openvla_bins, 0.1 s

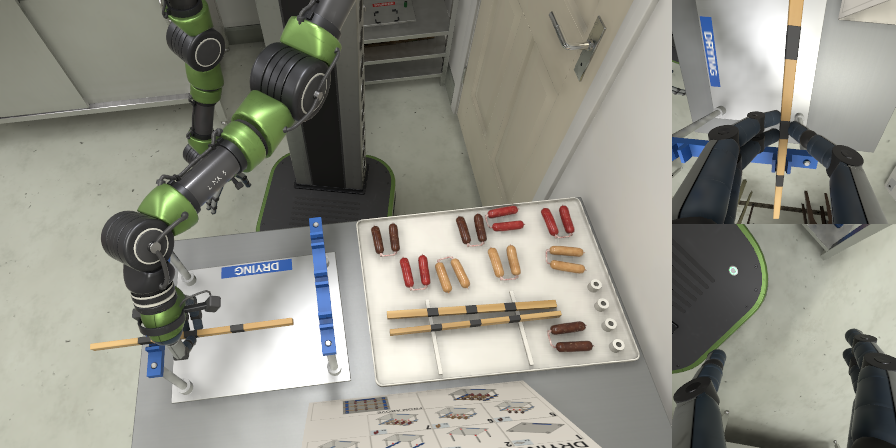R -338 -90 1622, -6 60 80, -69 55 -47, 126, tips 0 -75 146, 12 74 147, -12 74 147. L -247 184 862, 7 44 89, 9 89 -45, 6, tips 0 12 145, 12 -11 147, -12 -10 147. Base. Camera 1820, -6 -50 -87

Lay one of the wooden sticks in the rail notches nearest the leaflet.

128 128 128 128 128 128 255 128 128 128 128 128 128 128 128 128 128 129 130 128 128 128 0 128 128 128 128 128 128 128 128 128 128 128 128
